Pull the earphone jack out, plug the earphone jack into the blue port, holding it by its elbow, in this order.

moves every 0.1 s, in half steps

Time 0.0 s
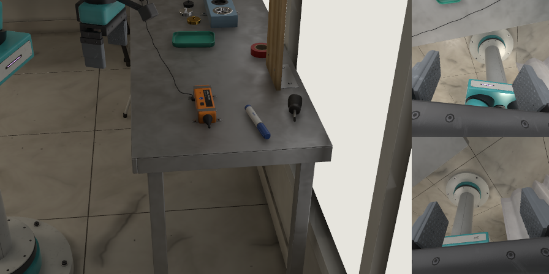C533 R453638533500600500471500404094 L472624663500600500469500405094

R500500500500500500460
R509512515504498499460
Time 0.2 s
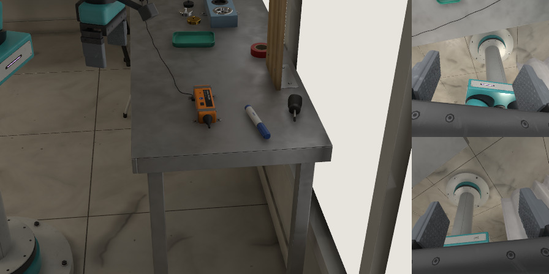C533 R453639533500600500471500404086 L471624662500600500469500405094

R521532537508494497460
R535550557511488496460
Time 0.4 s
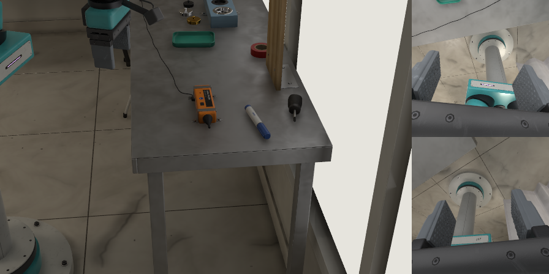C533 R456643538501600504474504404068 L471624663500600500470500405094

R543560569515486495460
R547566577517486495460
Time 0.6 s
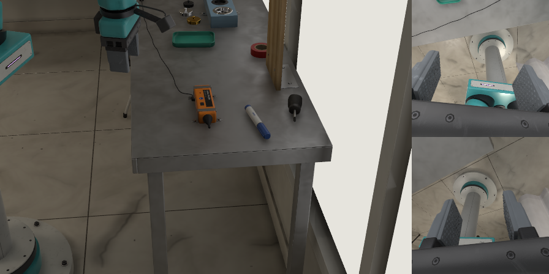C533 R461650546503599510479510403050 L472624663500600500470500405094

R547566579519486492460
R547566579519486492468
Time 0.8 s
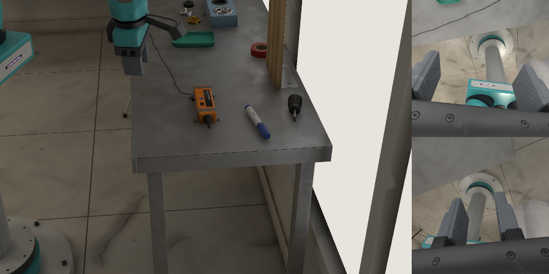C533 R466657555504598517485517403032 L472624662500600500470500405094

R547566579519484492500
R547566579519484492500
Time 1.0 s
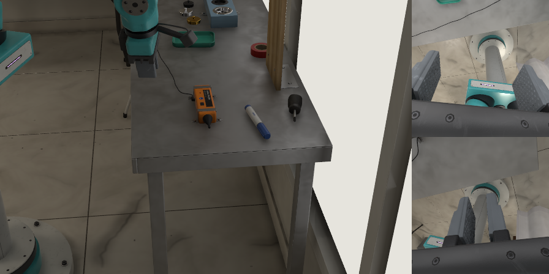C533 R471665564505597524491524403014 L472624662500600500470500405094

R547566579517486493500
R547564577517486493500
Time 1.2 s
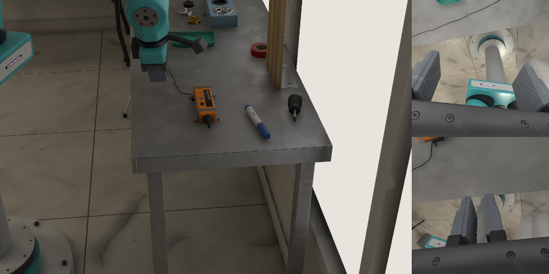C533 R476672572506595530497530405014 L471624663500600500470500405094

R545566577517486495500
R542570574515488495500
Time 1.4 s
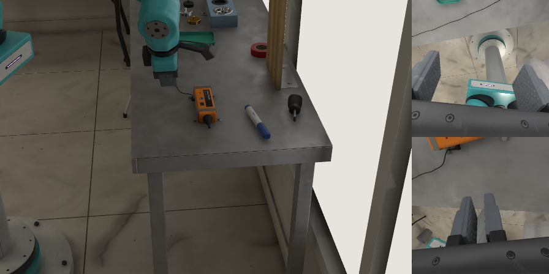C533 R481679581506593536502536407014 L472624663500600500470500405094

R539574570513490495500
R533572559511492496500
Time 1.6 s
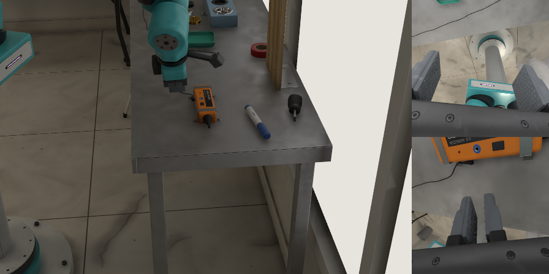C533 R485688588506591541506541409014 L472624663500600500470500405094

R523564545
R513542524
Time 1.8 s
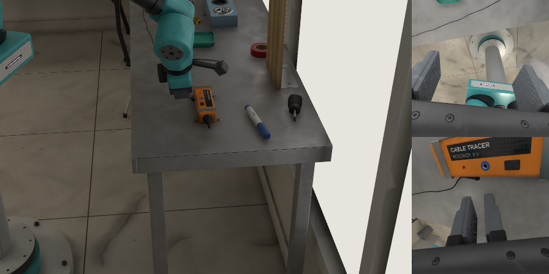C533 R487694592506590542507542410014 L472624663500600500470500405094

R504518509
hold
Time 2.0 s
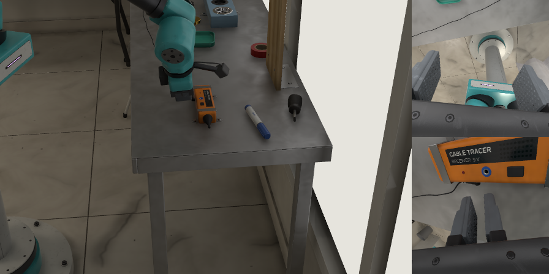C533 R487695593506590542507542410014 L472624663500600500470500405094

R500500500
hold
R505510503
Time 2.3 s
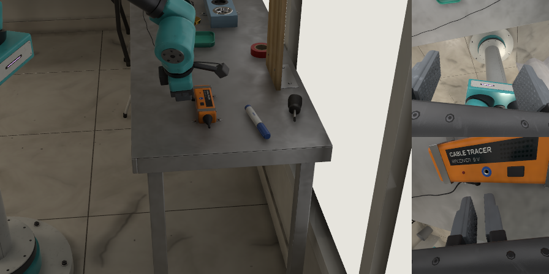C533 R487695593506590542507542410014 L472624663500600500470500405094

R510524510
R511530514
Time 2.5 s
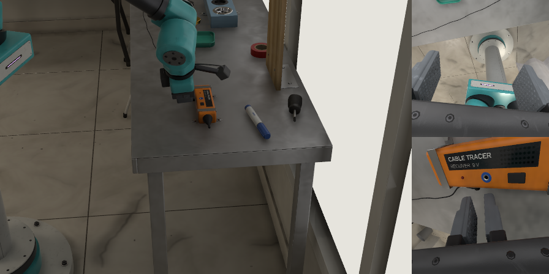C533 R488698594506590542507542410014 L472624663500600500470500405094

R506524511
R501516506
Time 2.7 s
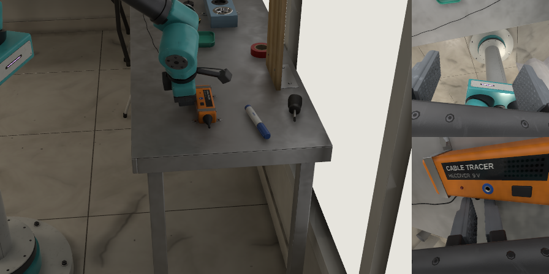C533 R489700595506590542507542410014 L472624663500600500470500405094

hold
R500504502
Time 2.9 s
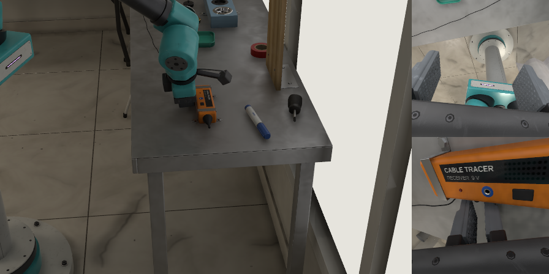C533 R489701595506590542507542410014 L472624662500600500470500405094

R500502502498500500486
R500502500
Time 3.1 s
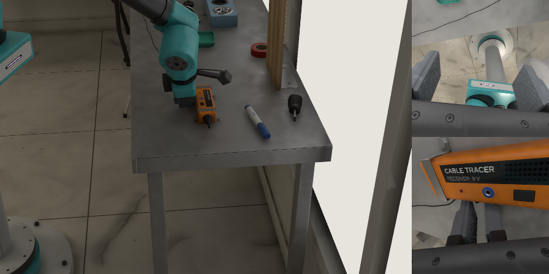C533 R489701595506591542507542409014 L472624663500600500470500405094

hold
hold
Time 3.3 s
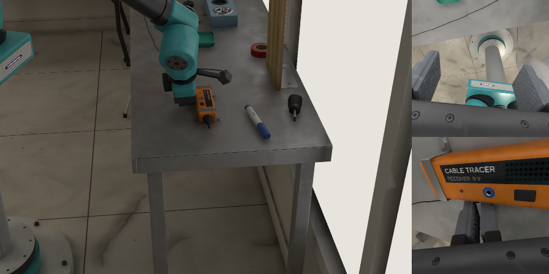C533 R489701595506591542507541409006 L472624663500600500470500405094

hold
hold
R494500499
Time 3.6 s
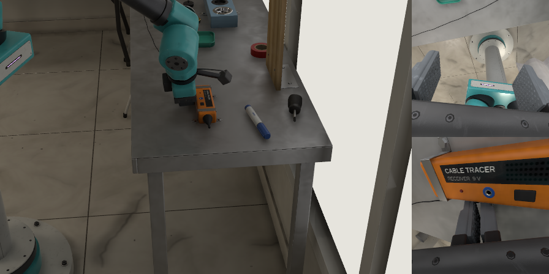C533 R489701595506591542508541409006 L472624663500600500470500405094

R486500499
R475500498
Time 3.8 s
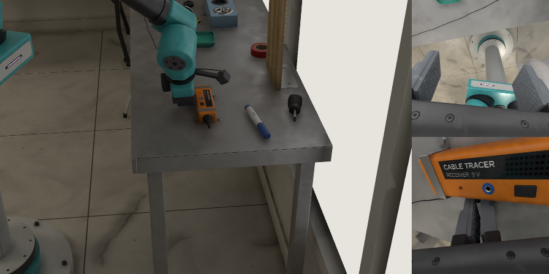C533 R488701595507591542507541409006 L472624663500600500470500405094

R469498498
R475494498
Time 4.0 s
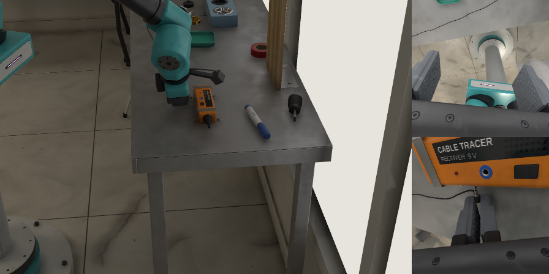C533 R484701595507591542507541409006 L472624662500600500469500405094

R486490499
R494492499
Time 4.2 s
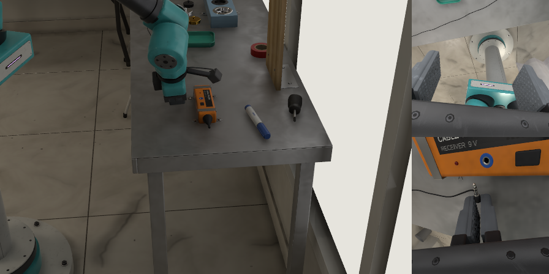C533 R483700595506591542507541409007 L472624663500600500470500405094

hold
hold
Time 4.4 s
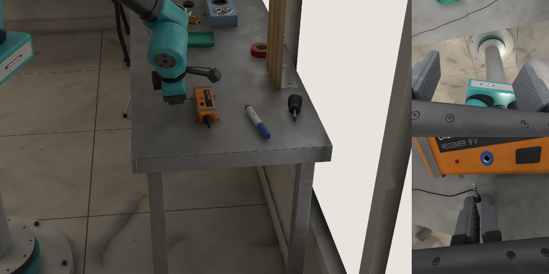C533 R483700595506591542507541409007 L472624663500600500470500405094

hold
R500490502512510508500
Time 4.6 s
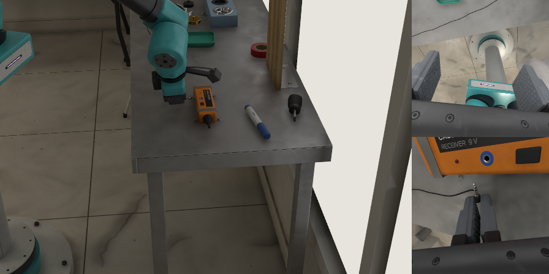C533 R483699595506590542506542410006 L472624663500600500470500405094

R501480504521520514500
R503478504526526518500
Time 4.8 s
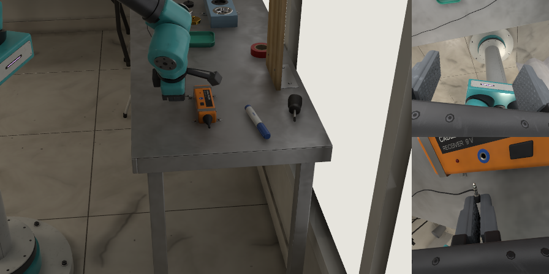C533 R483697595504587550495550414006 L471624663500600500470500405094

R503480506526526518500
R505482503526524518500
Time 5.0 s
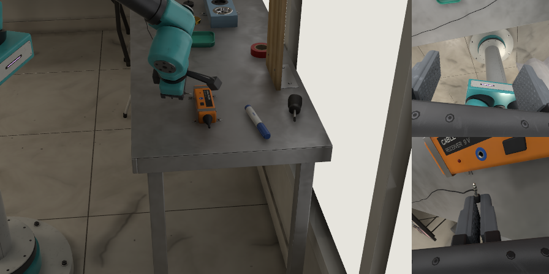C533 R483695596504582557483557420006 L472624663500600500470500405094

R505482503526524518500
R505484503524526518500
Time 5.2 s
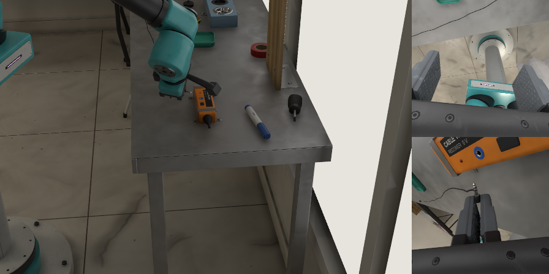C533 R484693596504576564472563427006 L472624663500600500470500405094

R508484501523526516500
R508484501525524516500
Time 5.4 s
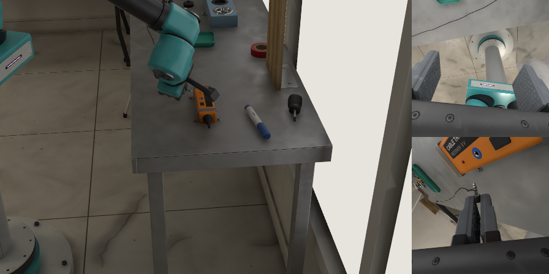C533 R485691596507571570461566436006 L472624663500600500470500405094

R508486501526524518500
R510488500524526518500
